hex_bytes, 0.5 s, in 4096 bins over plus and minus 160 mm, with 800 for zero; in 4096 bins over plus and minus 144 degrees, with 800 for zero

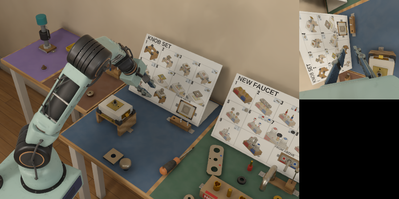R 8 960 1148, 41 85 33, -40 50 -77, 34. Base. Camera 1963, 1 66 75, 100 -1 0

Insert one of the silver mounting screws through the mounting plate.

BFF7ABCFE6BD7A2851CFC800800800
